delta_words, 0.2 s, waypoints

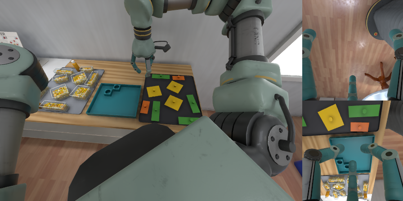R -29 308 393, 0 100 0, -62 0 -79, 37, tips 0 -27 147, 23 13 147, -23 13 147. L -466 311 -36, 0 100 0, 85 0 52, 142, tips 0 82 147, 71 -41 147, -71 -41 147. Base. Head -31 54. Camera 585, 0 81 58, 100 0 0

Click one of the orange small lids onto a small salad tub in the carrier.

R right 45 down 31 away 43 ccw 5 open 1t500500500i500500500m500500500 L right 1 away 1 tipaway 0 B500500500
